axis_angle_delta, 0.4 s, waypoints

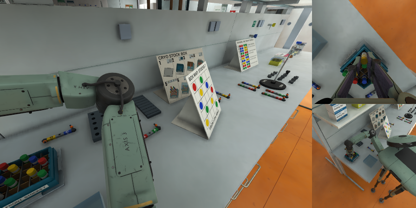R 511 320 110, 1 0 -100, 50 86 1, 16. Base. Camera 238 -32 453, 76 -29 -57, -36 -93 0

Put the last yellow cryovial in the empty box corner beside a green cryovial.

position: 0.1 0.1 -3.0; gripper: 1.1
base: 0.0 0.0 0.0
